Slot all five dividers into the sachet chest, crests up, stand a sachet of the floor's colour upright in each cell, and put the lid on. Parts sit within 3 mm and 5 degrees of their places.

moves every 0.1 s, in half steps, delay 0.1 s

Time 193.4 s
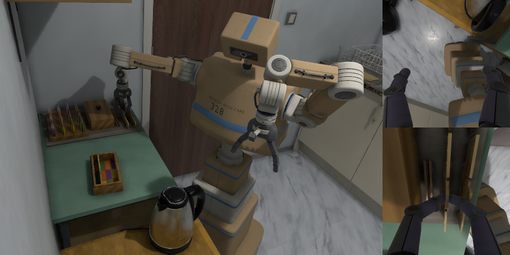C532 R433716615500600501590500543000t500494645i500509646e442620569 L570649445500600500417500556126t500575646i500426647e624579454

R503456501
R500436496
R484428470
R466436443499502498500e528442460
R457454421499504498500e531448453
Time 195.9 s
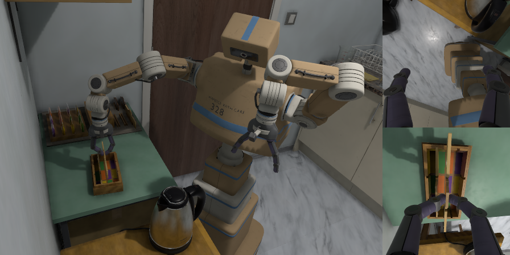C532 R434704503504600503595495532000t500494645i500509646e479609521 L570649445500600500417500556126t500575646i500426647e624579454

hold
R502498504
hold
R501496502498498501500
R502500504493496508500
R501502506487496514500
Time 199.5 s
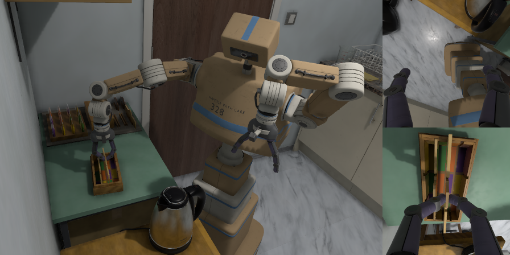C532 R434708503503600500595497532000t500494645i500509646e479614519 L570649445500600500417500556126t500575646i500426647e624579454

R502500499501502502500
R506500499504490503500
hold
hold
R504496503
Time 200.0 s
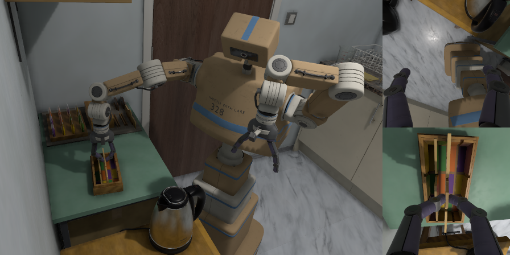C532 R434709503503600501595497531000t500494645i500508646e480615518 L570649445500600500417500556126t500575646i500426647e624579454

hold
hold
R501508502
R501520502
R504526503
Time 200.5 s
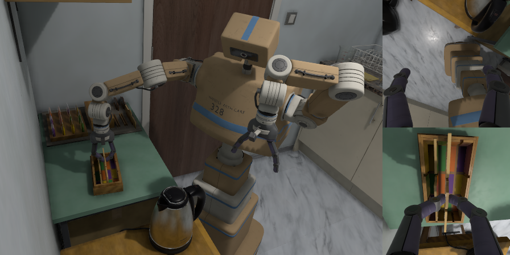C532 R434710503503600501595497531000t500494645i500508646e479616518 L570649445500600500417500556126t500575646i500426647e624579454

R504526503
R503524501499498503500
R503520501
R504510503
hold
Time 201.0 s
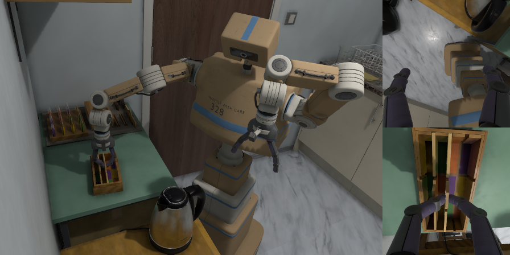C532 R434717503502600501595498532000t500494645i500509646e480620517 L570649445500600500417500556126t500575646i500426647e624579454

hold
R501498502502502499500t500511495i500483492
Rt500501500i500499500
Rt500498500i500502500
Rt500496500i500504500
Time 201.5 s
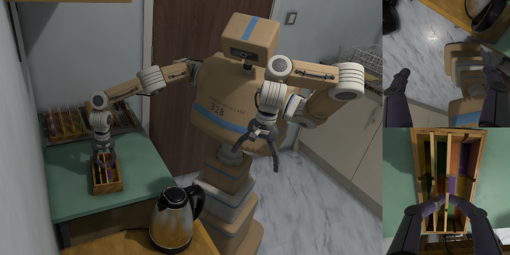C532 R434717503502600502595498531000t500493646i500510646e479620517 L570649445500600500417500556126t500575646i500426647e624579454

R501492502t500491500i500506500
R499482503t500489500i500507500
R499466503t500488501i500504500
R497460506t500489501
R484470529t500493501
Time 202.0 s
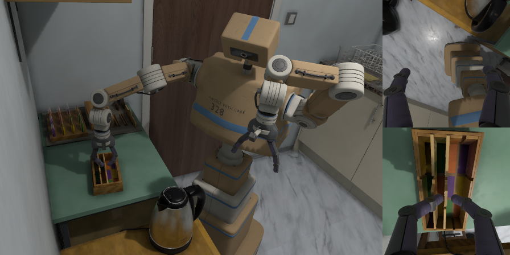C532 R434713503502600502595498531018t500482645i500517646e480617518 L570649445500600500417500556126t500575646i500426647e624579454

R471484559t500501500
R460492581500498500500t500504500
R458494594
R463496598500496500500
R466496601
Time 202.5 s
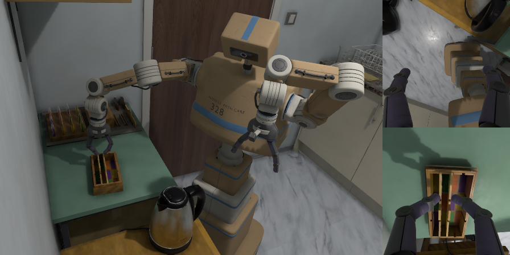C532 R425710521502600501595498532018t500482646i500517646e472616523 L570649445500600500417500556126t500575646i500426647e624579454

R473496600
R479496603501498502500
R484496604501496502500
R491496603500496500500
R496498605
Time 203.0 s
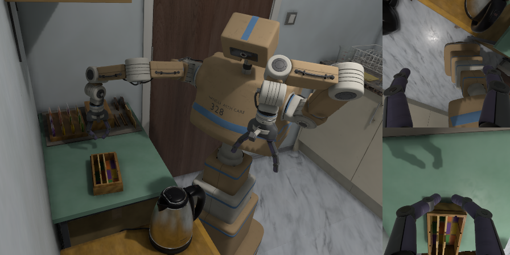C532 R418710548501600501594498535018t500482646i500517646e462617531 L570649445500600500417500556126t500575646i500426647e624579454

R501498606500498500500
R509496604501496502500e468500541
R514494604
R521494605501498502500
R528496601500496500500e470492553
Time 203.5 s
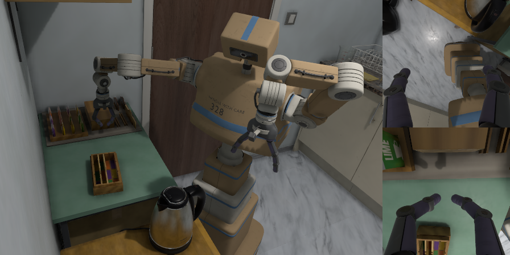C532 R420709576501600501593499537018t500482646i500517646e453617543 L570649445500600500417500556126t500575646i500426647e624579454

R533496598e473484558
R540496597500498500500e474496556
R548496595500496500500
R554496594
R557494587501496502500e483498560
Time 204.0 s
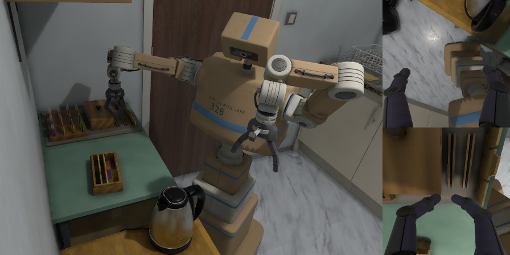C532 R430709602500600500591500540018t500482646i500517646e445617560 L570649445500600500417500556126t500575646i500426647e624579454

R559494579e489482563
R553496562500498500500
R540498544
R521498522502498499500
R508496507
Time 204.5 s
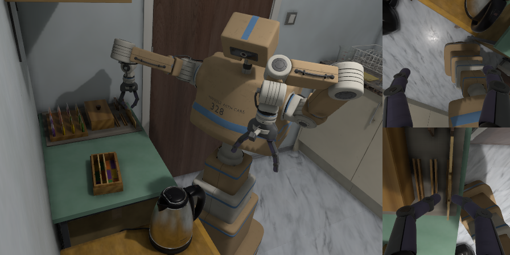C532 R441709618500600500591500542018t500482646i500517646e443615572 L570649445500600500417500556126t500575646i500426647e624579454

hold
hold
R502514499t500504500i500496500
R500530500
R500534500i500496500
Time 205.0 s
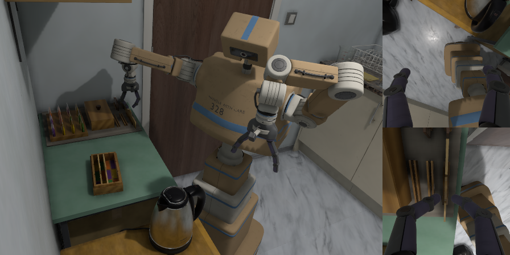C532 R442710619500600500590500543017t500483646i500516646e443616572 L570649445500600500417500556126t500575646i500426647e624579454

R502530499498500501500t500504500i500496500
R503516501t500504500i500496500
Ri500496500
Rt500504500i500496500
Rt500504500i500496500
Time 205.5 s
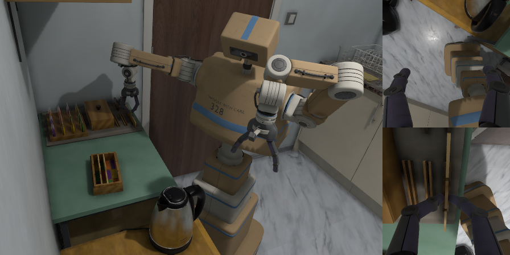C532 R442717619500600500590500543003t500490646i500510647e442619574 L570649445500600500417500556126t500575646i500426647e624579454

Rt500503499i500495498
Rt500510495i500482491
Rt500518489i500471482
R503496501t500521488i500468480
R503488501t500521488
R502478499
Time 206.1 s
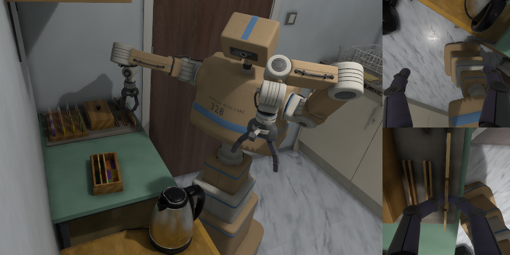C532 R442716619500600500590500543000t500492645i500507646e442619574 L570649445500600500417500556126t500575646i500426647e624579454

R504458498
R501440497
R483434477
R465442453499502498500
R454458432501504497500
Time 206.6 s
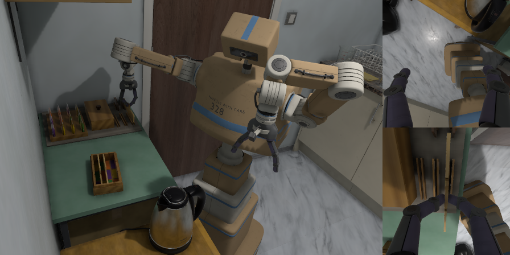C532 R438703614500600500591500542000t500492645i500507646e445611566 L570649445500600500417500556126t500575646i500426647e624579454

R450474418
R453482410500502500500
R458484407500504500500
R463490404
R470494400499502498500
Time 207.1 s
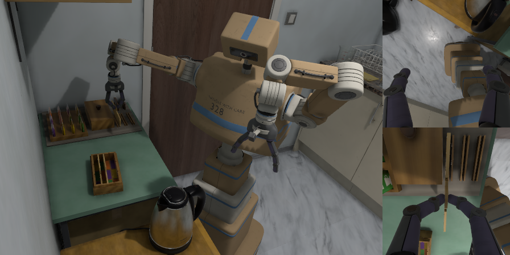C532 R425699590501600501592498539000t500492645i500507646e453608549 L570649445500600500417500556126t500575646i500426647e624579454

R478496398499504498500
R485496399
R492498397500502500500
R498498396500502500500e537492459
R505496397500504500500
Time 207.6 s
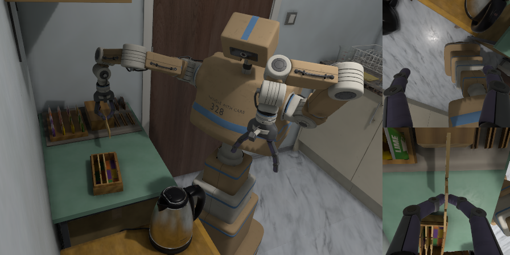C532 R421699562503600502593497537000t500492645i500507646e462607536 L570649445500600500417500556126t500575646i500426647e624579454

R511496396
R518496396497502499500
R523498401499502498500
R528498402500504500500
R534498399
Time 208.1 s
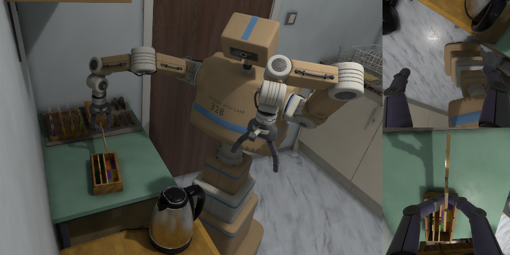C532 R425699537504600502594496535000t500492645i500507646e470606528 L570649445500600500417500556126t500575646i500426647e624579454

R538496404499502498500
R544498405499502498500
R548506409
R550514417497502499500
R539522442499502498500
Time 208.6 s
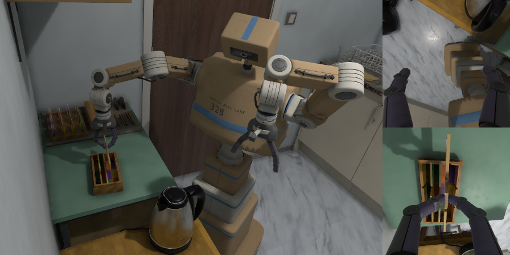C532 R437701510504600502595495532000t500492645i500507646e483608519 L570649445500600500417500556126t500575646i500426647e624579454

R525524463
R512516484
hold
R501498502498502501500
R501496502
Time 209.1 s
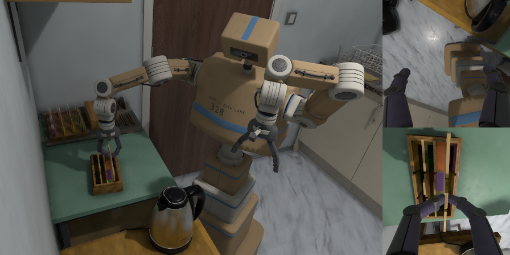C532 R440705504505600502595495531000t500492645i500507646e485610517 L570649445500600500417500556126t500575646i500426647e624579454

hold
R502498504498498501500
R505500504490496508500
R507504508484496513500
R509502509488502511500
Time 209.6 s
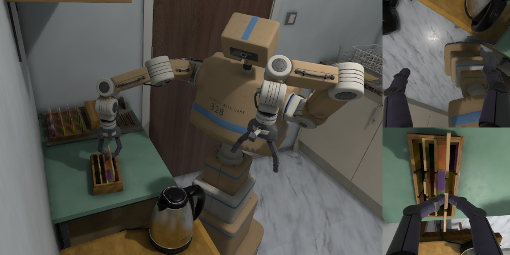C532 R441705505500600495594502533000t500492645i500507646e489610516 L570649445500600500417500556126t500575646i500426647e624579454

R508500507496508505500
R504500503501502502500
R497500499501494502500
R498500501500498500500
R505500504499508498500
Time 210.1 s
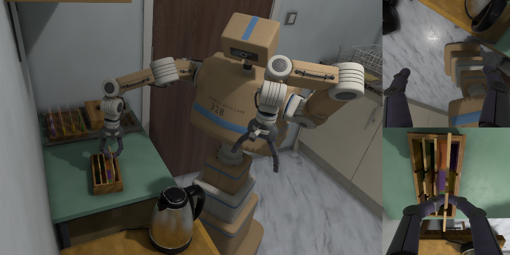C532 R441706505497600494595505532000t500492645i500507646e491610515 L570649445500600500417500556126t500575646i500426647e624579454

R502502504503510496500
R496500500503506494500
R491502500504504491500
R489500501505506493500
R495500503504498495500
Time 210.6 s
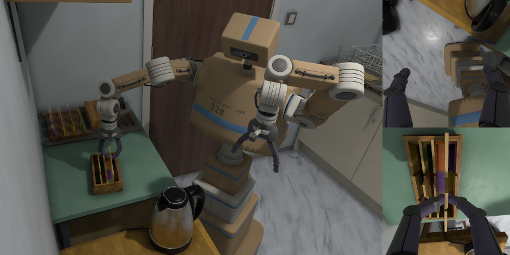C532 R440707505503600497597498526000t500492645i500507646e486611517 L570649445500600500417500556126t500575646i500426647e624579454

R505498504502486499500
R512498505500478500500
hold
R500498500500504500500
R493500499500518500500
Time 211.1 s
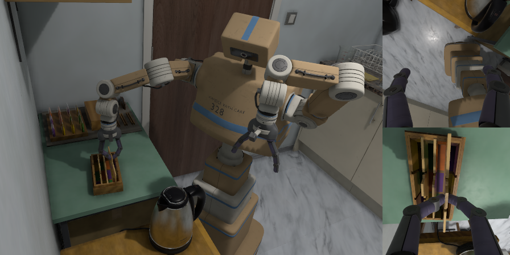C532 R440707505503600498594497534000t500492645i500507646e486611516 L570649445500600500417500556126t500575646i500426647e624579454

R493500499500518500500
R501498502500500500500
R509498504500484500500
R510498506501480502500
R504498503501496502500
